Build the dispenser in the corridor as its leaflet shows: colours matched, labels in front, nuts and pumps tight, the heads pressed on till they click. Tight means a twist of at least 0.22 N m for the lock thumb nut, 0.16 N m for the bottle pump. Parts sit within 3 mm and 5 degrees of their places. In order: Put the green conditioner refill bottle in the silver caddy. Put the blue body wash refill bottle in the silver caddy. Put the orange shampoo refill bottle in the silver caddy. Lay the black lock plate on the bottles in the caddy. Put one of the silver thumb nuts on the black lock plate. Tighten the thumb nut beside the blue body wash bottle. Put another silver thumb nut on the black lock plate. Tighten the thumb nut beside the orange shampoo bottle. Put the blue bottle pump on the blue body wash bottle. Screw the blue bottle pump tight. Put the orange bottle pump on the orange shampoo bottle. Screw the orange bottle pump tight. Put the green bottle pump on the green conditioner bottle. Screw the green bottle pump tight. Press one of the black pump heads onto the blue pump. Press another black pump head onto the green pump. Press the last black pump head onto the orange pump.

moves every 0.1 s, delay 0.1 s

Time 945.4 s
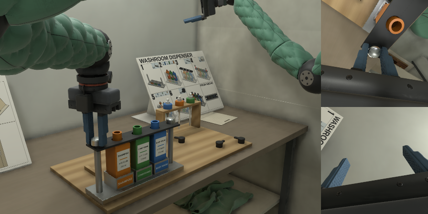C516 R524498600404525490481412457110e632550513 L465576428500600500591500458025e467496304

L502498500500543500500e494494507
L502498500500554500500
L502498500500556500500
L502498500500556500500
L502498500500555500500e495494508
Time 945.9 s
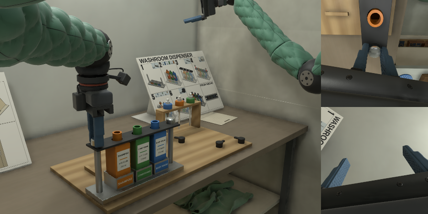C516 R524498600404525490481412457110e632551513 L465576428500600500542500409025e466492304

L502498500500555500500
L502498499500556500500
L502498499500556500500
L502498499499555500500e494493509
L502498499499555500500
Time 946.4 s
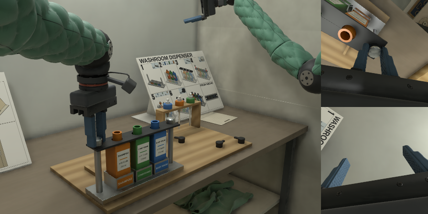C516 R524498600404525490481412457110e632550513 L465576428500600500448500415025e464488305

L502498499499556500500
L502498499500556500500
L502498499500555500500
L502498499499556500500
L502498499499556500500e495495510
